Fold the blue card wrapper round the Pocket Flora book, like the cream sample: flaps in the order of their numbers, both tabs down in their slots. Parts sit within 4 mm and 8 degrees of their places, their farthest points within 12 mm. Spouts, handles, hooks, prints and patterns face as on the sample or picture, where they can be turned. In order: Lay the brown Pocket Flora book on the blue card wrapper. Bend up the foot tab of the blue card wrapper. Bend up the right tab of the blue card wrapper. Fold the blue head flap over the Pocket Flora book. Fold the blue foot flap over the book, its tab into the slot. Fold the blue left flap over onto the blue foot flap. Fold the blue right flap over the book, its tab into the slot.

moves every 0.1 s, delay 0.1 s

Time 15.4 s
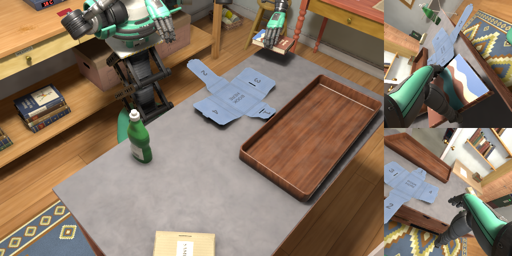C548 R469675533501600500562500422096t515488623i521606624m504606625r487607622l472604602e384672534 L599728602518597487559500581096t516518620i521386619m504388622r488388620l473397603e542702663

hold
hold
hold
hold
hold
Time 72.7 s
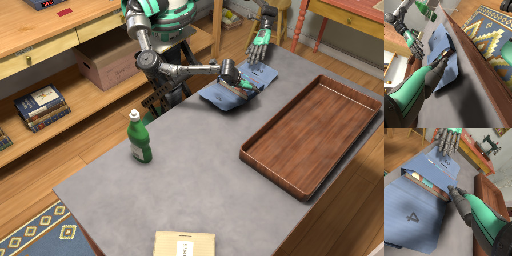C548 R544741508495600492577509563030t556604574i527644597m504654601r482645597l460622585e455705519 L587744593519597487557500582031t555396575i527357597m505346602r483355597l460377585e571708697

R459507531506500497500 L546502524508502511500
R464506528505500498500 L542502522508502510500
R471506523504500499500 L535502519507502508500
R483504513503500499500 L521502511504501504500
R493502504502500500500 L508502504502500501500
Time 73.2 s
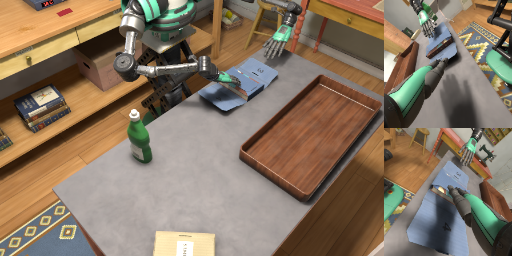C548 R527743521499600499578501563030t556604574i527644597m504654601r482645597l460622585e430709518 L606745604502600498560500580030t555396575i527357597m505346602r483355597l460377585e574708688

R499501500
hold
R501502500 L499502500
R502506501 L499508499
R503511502 L498515498
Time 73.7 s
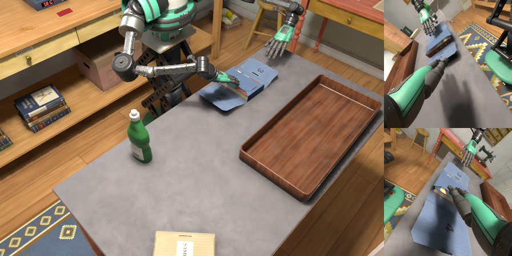C548 R526744522499600500578500563030t556604574i527644597m504654601r482645597l460622585e428709518 L608745605501600500560500580030t555396575i527357597m505346602r483355597l460377585e575708687

R502514502 L496522497
R501513501 L494524495
R501509501 L490518490
R500505501 L486508486e501501497
R500503500m500499501 L486498486
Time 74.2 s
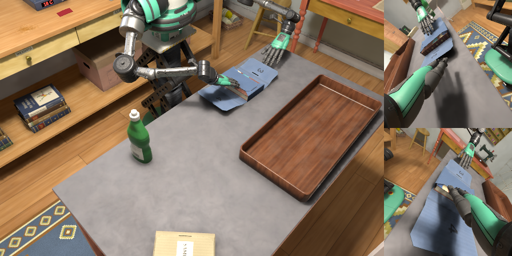C548 R527749523499600500578500563030t556604574i527644597m504654601r482645597l460622585e429711518 L604754601501600500560499580030t555396575i527357597m505346602r483355597l460377585e574711686

L487491488
L487483488
Rm500499502 L487479487
Rm500499502 L484478482500501500500
L479482478m500500499
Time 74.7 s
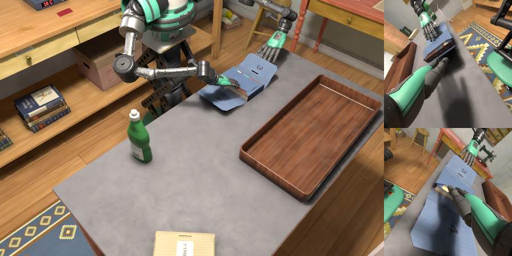C548 R527749523500600501578500563030t556604574i527644597m504654601r482645597l460622585e428711519 L598748595501600500560499580030t555396575i527357597m505346602r483355597l460377585e575710684

L477488476500501501500
Rm501498502 L477494476500501501500
L479498477499502500500m499500500
L480501479m500499500
Rm500498502 L482504481500501500500
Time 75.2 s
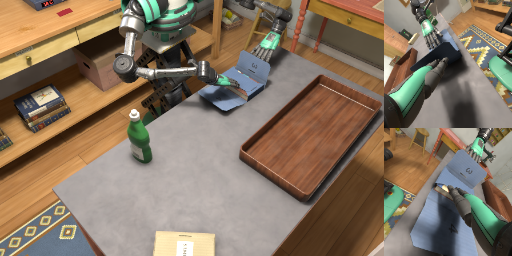C548 R527749523500600501578499563030t556604574i527644597m505654601r482645597l460622585e428711519 L586742582501600500562500578030t555396575i527357597m504347602r483355597l460377585e576712676

L484505483
L487506486
R499501500 L490508490m500501500
R496497497 L493508494m500501500
R491493492 L496508496m500499498
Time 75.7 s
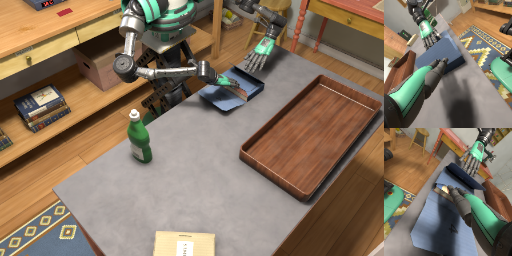C548 R526749523500600501578500563030t556604574i527644597m504654601r482645597l460622585e428711519 L579744575501600500563500578030t555396575i527357597m505348603r483355597l460377585e575714670

R482490482 L498508498
R474490474500501500500m500501499 L499508499m499499499
R467493468 L499507500
R463497466500502500500e473484500 L500506500
R462500465500502501500e473483501 L500505500
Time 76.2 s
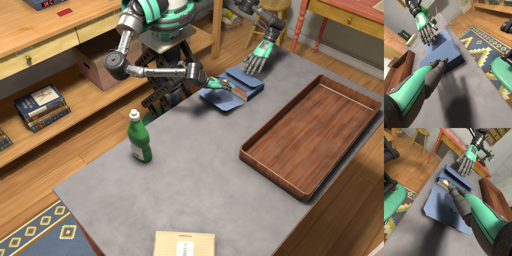C548 R514744511500600501578499562029t556604574i527644597m504653602r482645597l460622585e420707518 L578747574500600499563500578030t555396575i527357597m504346601r483355597l460377585e574716670

R462500464500502501500
R462499464 Lm500501502
R463499465500502500500
R469500472
R478501479 Lm500501501
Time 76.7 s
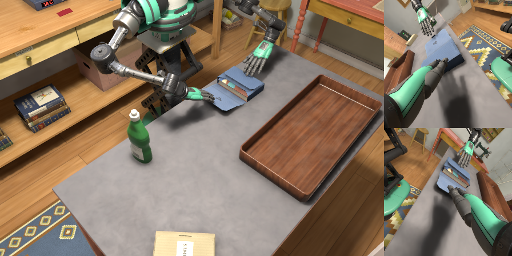C548 R494743493500600501581499559029t556604574i527644597m504653602r482645597l460622585e408700520 L578748574500600499563500578031t555396575i527357597m504346601r483355597l460377585e574716670

R488501489500501501500 Lm500502502
hold
R500501500
hold
R501502500
R501508501
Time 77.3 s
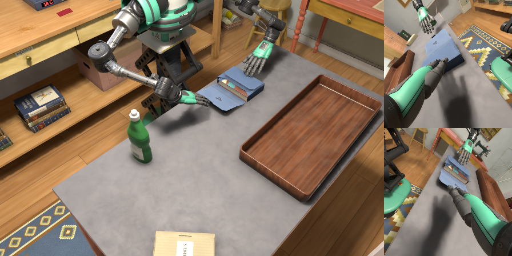C548 R490743489500600501581500559029t556604574i527644597m504653602r482645597l460622585e405698520 L578748574500600499563500578030t555396575i527357597m504346601r483355597l460377585e574716670

R502515501 Lm500502502
R503522503500499500500
R506524506
R510518510
R514508513 Lm500502503
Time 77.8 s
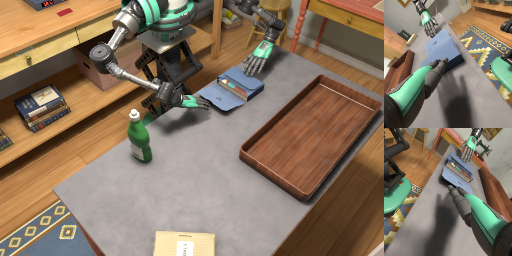C548 R491751490500600501581500559029t556604574i527644597m504653602r482645597l460622585e406701520 L578748574500600499563500578030t555396575i527357597m504346601r483355597l460377585e574716670

R514497514
R513489513
R513482514 Lm500501502
R515477515 Lm500502502
R519478518 Lm500504504
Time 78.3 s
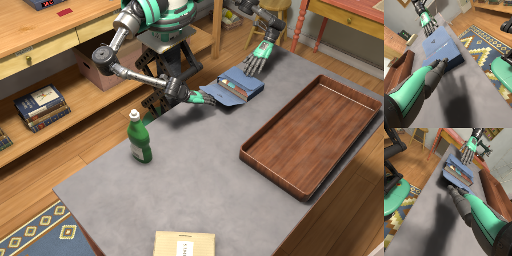C548 R498750496499600501581500559029t556604574i527644597m504653602r482645597l460622585e409702520 L578748574500600499563500578030t555396575i527357597m504346602r483355597l460377585e574716670

R524482522500499500500e514499495 Lm500506506
R527489526 Lm500500499
R528495527500499500500
R527500526 Lm500498496
R525501523500499499500 Lm500499496
